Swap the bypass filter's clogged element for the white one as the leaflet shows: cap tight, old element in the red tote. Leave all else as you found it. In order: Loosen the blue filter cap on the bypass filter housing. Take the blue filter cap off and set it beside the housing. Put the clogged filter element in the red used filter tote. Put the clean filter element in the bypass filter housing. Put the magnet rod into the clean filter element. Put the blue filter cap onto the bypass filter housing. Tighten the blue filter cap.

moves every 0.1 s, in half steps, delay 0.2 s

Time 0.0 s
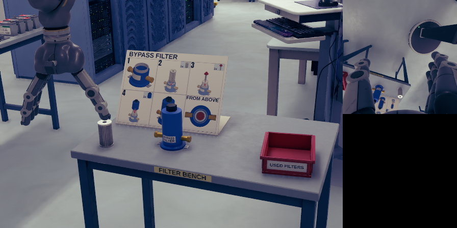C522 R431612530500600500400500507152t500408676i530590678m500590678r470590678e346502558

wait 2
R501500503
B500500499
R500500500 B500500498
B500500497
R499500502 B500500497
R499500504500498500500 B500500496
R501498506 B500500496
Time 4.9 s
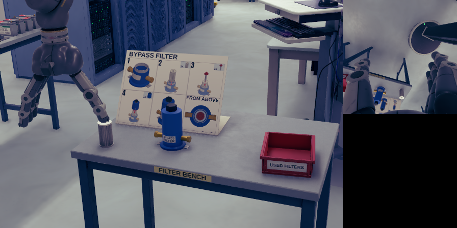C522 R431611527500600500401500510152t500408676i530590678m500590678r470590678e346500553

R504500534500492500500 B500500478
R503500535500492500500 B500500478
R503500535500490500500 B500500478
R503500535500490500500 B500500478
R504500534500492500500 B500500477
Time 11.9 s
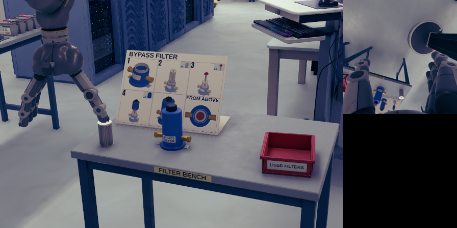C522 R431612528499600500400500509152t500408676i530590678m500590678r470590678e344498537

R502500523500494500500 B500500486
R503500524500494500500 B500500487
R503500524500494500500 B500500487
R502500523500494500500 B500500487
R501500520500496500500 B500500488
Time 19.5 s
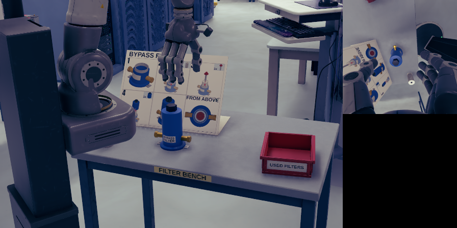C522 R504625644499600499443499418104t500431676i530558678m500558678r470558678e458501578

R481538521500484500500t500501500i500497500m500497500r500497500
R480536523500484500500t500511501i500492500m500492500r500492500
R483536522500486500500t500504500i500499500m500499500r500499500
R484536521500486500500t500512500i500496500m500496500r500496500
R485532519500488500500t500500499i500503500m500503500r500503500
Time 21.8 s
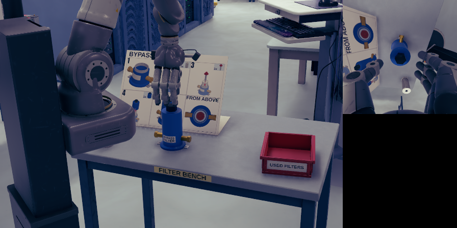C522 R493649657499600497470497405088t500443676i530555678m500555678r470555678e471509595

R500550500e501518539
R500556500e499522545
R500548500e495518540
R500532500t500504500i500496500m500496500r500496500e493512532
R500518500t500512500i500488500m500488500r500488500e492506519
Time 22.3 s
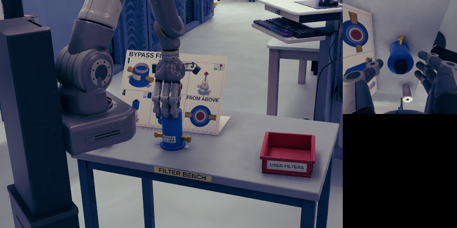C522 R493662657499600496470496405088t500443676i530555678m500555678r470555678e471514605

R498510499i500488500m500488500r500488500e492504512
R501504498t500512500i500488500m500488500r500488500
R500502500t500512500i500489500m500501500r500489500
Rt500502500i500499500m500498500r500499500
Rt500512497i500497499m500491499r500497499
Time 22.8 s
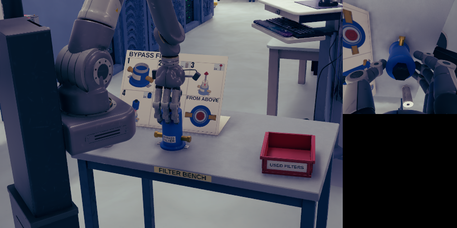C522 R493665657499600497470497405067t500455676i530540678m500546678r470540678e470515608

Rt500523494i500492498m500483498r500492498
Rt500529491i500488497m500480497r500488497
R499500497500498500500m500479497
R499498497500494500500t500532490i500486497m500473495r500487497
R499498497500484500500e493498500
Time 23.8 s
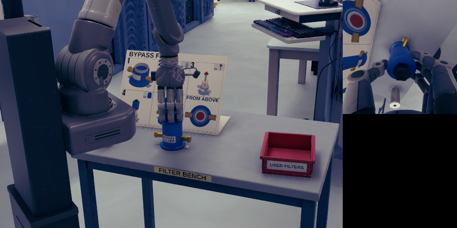C522 R493665657501600497515497401064t500459675i530535677m500546678r470534677e471515607

R496498495500384500500
R498498496502384501500
R499498494502384501500
R499498494500386500500
R499498494500386500500e538504472
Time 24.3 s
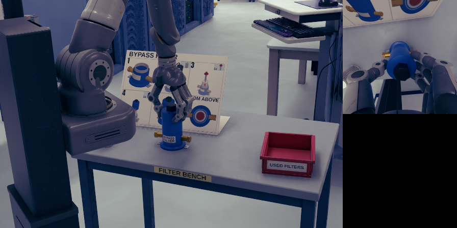C522 R492665657503600499595496470064t500459675i530535677m500546678r470534677e476515602

R501498496499388502500
R501498496501390503500
R501498496501394503500
R502500497500396500500
R502500497500398500500
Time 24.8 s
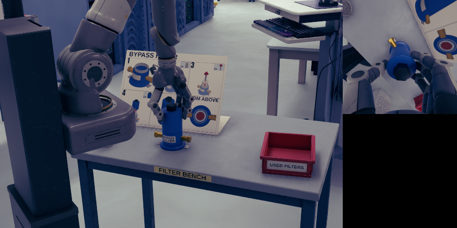C522 R492665656502600503572496569064t500459675i530535677m500546678r470535677e486516595

R501498498499400502500e545520472
R503498499499402502500
R503500499499402502500
R502500501498402499500
R502500501498402499500
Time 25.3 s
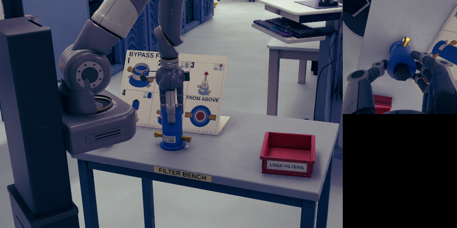C522 R493665655499600504483496598064t500459675i530535677m500546678r470535677e497521588

R500498500499404502500
R500500500499406502500e535526483
R500500500498406499500
R499498502498406499500
R499500502498410499500
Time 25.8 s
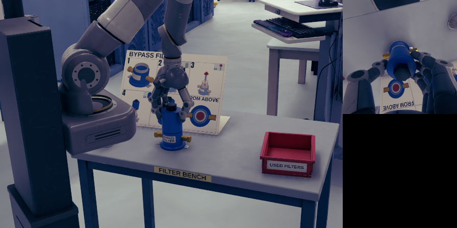C522 R494665656497600502411496545064t500459675i530535677m500546678r470535677e505527584

R497500501500424500500e518518495
R498500499500448500500
R498500499498472499500t500519496i500493499m500484498r500492498
R498500499498486499500t500503500i500499500m500497500r500499500
R498500499500494500500t500499500i500501500m500501500r500501500
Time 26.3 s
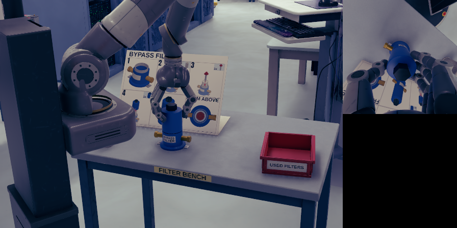C522 R494665656496600499401496486064t500459675i530535677m500546678r470535677e510531583

R499500497500496500500t500498500i500502500m500503500r500503500
R499500497498504499500t500497500i500504500m500504500r500504500
R499500497498526499500t500495500i500509500m500506500r500509500
R499500497500554500500t500490500i500513500m500507500r500515500e477478509
R498500496500584500500m500503500r500511501e436448532
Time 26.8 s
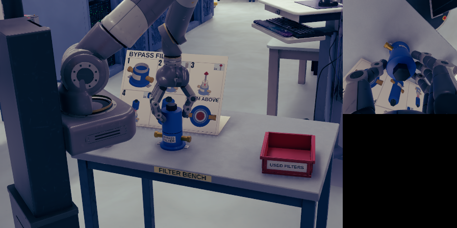C522 R494665656497600499400497491074t500454676i530540677m500551678r470539677e509531583

R498500496500602500500t500495500i500506501m500498500e407434549
R497496501501606498500t500499500m500496500
R501496498501606498500
R502500494500604500500
R497500498500604500500
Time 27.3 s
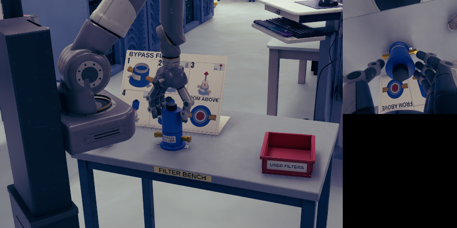C522 R493665655498600502434497575081t500447676i530550678m500551678r470550678e491518592

R494500501500604500500
R496500499500604500500
R497500498500604500500
R497498501500604500500i500501500
R496498502500606500500
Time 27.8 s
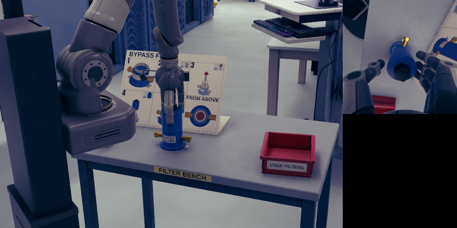C522 R492665655500600503528497596081t500447676i530550678m500551678r470550678e480514598

R498500503500608500500
R499500502500610500500
R499500502500610500500
R498500503500608500500
R499500504498608499500
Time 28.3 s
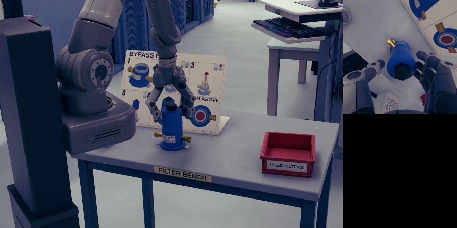C522 R492665656502600501598497522081t500447676i530551678m500551678r470550678e470513605

R501500503498610499500
R502498504501610498500
R503498502501608498500
R502500501500606500500
R502502501500596500500
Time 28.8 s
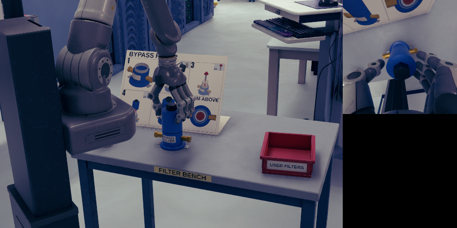C522 R492664657502600498566497425080t500447676i530551678m500551678r470550678e461513611

R502500501498580499500t500504500i500497500m500497500r500497500e484506513
R503500499498554499500t500512500i500488500m500488500r500488500
R503500499500530500500t500512500m500488500
R500500500500514500500t500512500i500488500m500488500r500488500
Rt500503499i500500499m500497499r500500499
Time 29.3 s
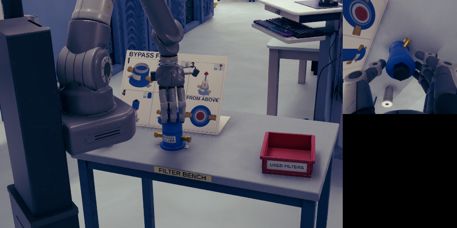C522 R493665657500600497507497400068t500454676i530542678m500545678r470542679e457515614

Rt500515497i500496498m500490498r500496498
Rt500527493i500491498m500483497r500491498
R500500500500496500500t500531491i500488497m500480496r500488497
R499498497500480500500t500533490i500486497m500474495r500487497
R499498497500458500500
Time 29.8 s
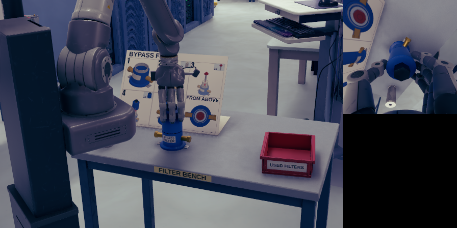C522 R493665657501600496506496400065t500458675i530536677m500547678r470535677e457515615

R498498496502428501500r500488498
R498498496502404501500
R499498494500392500500
R501498496500390500500
R501498496500392500500
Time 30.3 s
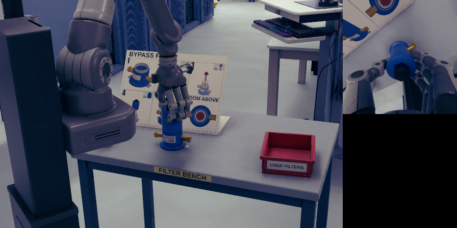C522 R492665657503600498571496429065t500458675i530535677m500546678r470534677e461514611

R501498496502392501500
R502498497502390501500
R502498497500390500500
R501498498500392500500
R503498499499392502500
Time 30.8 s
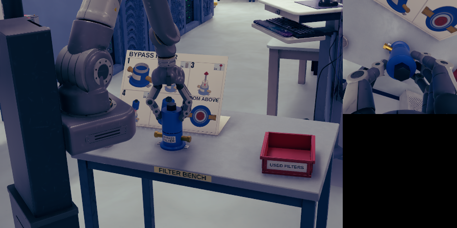C522 R492665656504600501596496526065t500458675i530535677m500546678r470534677e469513605

R503498499499392502500e548506472
R503498499500394500500
R502498501502392501500
R502498501499392502500
R502498501499392502500
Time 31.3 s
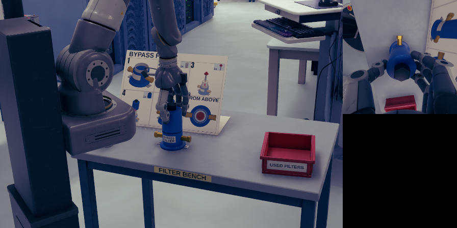C522 R493664656501600504525496597065t500458675i530535677m500546678r470534677e480514598

R501498503499392502500
R501498503500396500500
R499498502500398500500
R498498503498398499500
R498498503498398499500
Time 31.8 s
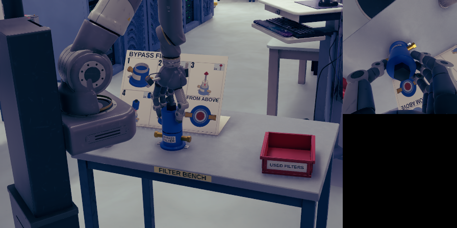C522 R493664656498600503430496572065t500458675i530535677m500546678r470534677e491518592

R498498503499402502500
R496498502499410502500
R497498501498432499500
R497498501499460497500t500529492i500489498m500477496r500490498
R496498499500480500500t500513497i500495499m500489499r500495499
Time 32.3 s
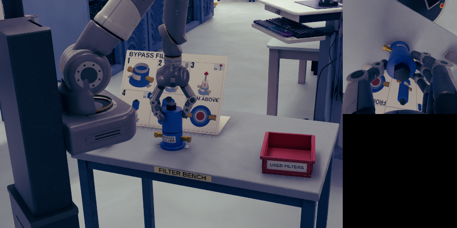C522 R494664656496600499400496494065t500458675i530535677m500546678r470534677e499523589

R497498498500490500500t500499500i500501500m500501500r500501500
R497498498500494500500t500499500i500502500m500502500r500502500
Rt500498500i500503500m500503500r500503500
R498500499500514500500t500498500i500504500m500504500r500504500
R500500500498536499500t500492500i500512501m500508500r500514501
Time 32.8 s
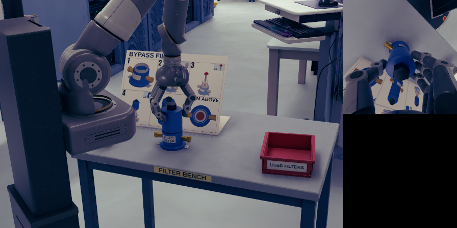C522 R493664656496600499402496482070t500454676i530537677m500548678r470536677e500523588

R498500499498564499500t500491500i500512501m500505500
R499500497500590500500t500494500m500501500
R499498497500602500500t500498500m500497500r500504500e473482508
R501498498500604500500
R498500499500604500500
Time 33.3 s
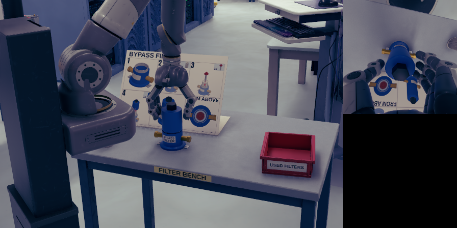C522 R493664656497600501412497547083t500447676i530549678m500553678r470549678e494520591

R498500499500606500500r500501500
R498498499500604500500
R498498499501604498500
R497500501500604500500
R497500501500604500500
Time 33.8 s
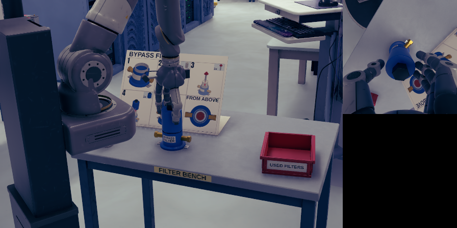C522 R493664656500600503494497600081t500447676i530550678m500551678r470550678e483515596

R500500500500604500500
R497498501500606500500
R497498501500608500500
R499500502500610500500
R499500502500610500500
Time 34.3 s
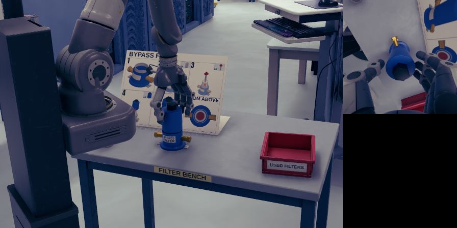C522 R492664656502600502583497556081t500447676i530550678m500551678r470550678e473513602

R499500502498608499500e470500521
R501500503498608499500
R502500501501610498500
R501500503501610498500
R499500502500608500500
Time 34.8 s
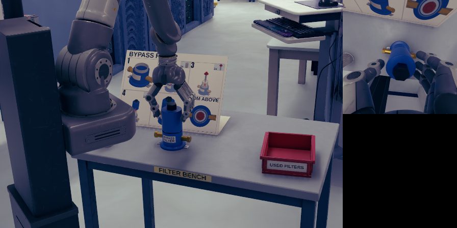C522 R493664657503600499589497454081t500447676i530550678m500551678r470550678e464513608

R502500501500604500500
R503500499500592500500
R502500501498574499500t500506500i500494500m500494500r500494500
R500500500498548499500t500512500i500488500m500488500r500488500
R500500500500524500500t500512500i500488500m500488500r500488500
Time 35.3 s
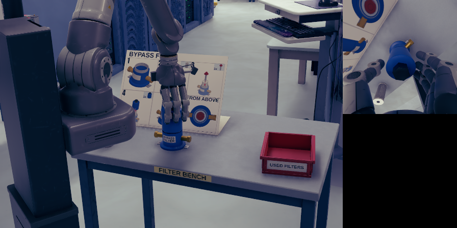C522 R493664657501600497516497401079t500448676i530549678m500550678r470549678e457514614

Rt500512500i500490500m500501500r500489500
R500498500500502500500t500506499i500499499m500496499r500499499
R500500500t500517496i500495499m500488498r500495498
Rt500528492i500489497m500480496r500490497
R499498497500492500500t500529492m500479497r500489498
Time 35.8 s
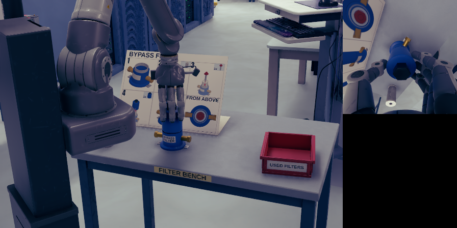C522 R493664657500600496505496400067t500457676i530537677m500547678r470537677e456515614

R499498497500472500500t500532491i500485497m500475496r500486498
R499498497500448500500
R498498496500420500500e525492481
R498498496500400500500t500532490r500488497
R499498494502392501500
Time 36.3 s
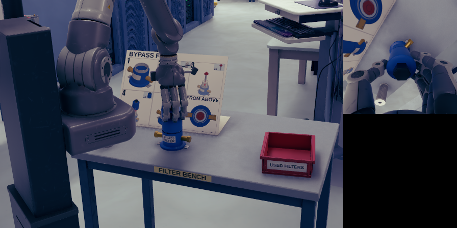C522 R492664657502600497534496406065t500458675i530535677m500546678r470534677e458514614

R499498494502392501500
R499498494500392500500
R501498496500390500500
R501498496500392500500
R501498496500392500500
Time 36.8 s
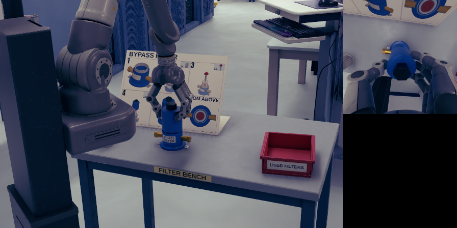C522 R492664656504600499598496481065t500458675i530535677m500546678r470534677e465513608

R502498497499392502500
R502498497499394502500
R502498497499394502500
R504498498499392502500
R504498498499392502500
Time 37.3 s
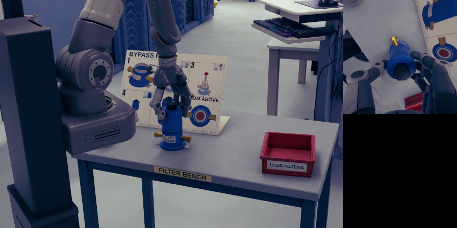C522 R492664655502600503558496582065t500458675i530535677m500546678r470534677e476513600

R503498499500394500500e548512472
R503498499500394500500
R503498499499392502500
R502498501497394501500
R502498501498398499500
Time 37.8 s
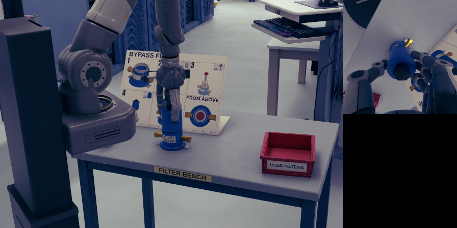C522 R493664656498600503458496591065t500458675i530535677m500546678r470534677e488516593

R502498501500398500500
R499498502500400500500
R499498502498406499500
R499498502498416499500
R498498499500440500500
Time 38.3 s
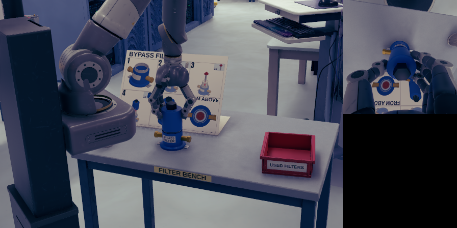C522 R494664656496600501403496525065t500458675i530535677m500546678r470534677e496521589

R498498499501464498500t500524494i500490498m500481497r500491498
R498498499499482497500t500508499i500496500m500493500r500497500
R498498499498492499500t500499500i500501500m500501500r500501500
R499500497500496500500t500498500i500502500m500502500r500502500
R501500498500500500500t500498500i500503500m500503500r500504500
